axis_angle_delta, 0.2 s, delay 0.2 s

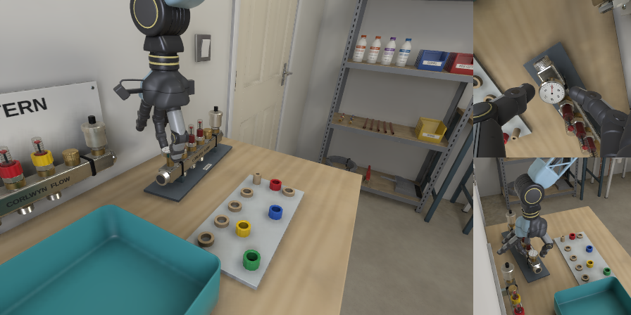R 821 30 119, 0 -1 -100, 95 -32 1, 50, tips 0 -37 176, 30 124 157, 0 35 178, -30 123 158. Camera 383 385 378, 50 -74 -45, -80 -59 7

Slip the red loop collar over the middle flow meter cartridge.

position: -1.4 -1.1 5.5; rotation: 0.00 -0.02 -1.00 4.0; gripper: 4.1; thumb: 0.0 0.5 0.0; index: 0.0 0.0 0.0; middle: 0.0 -0.5 0.0; ring: 0.0 0.0 0.0
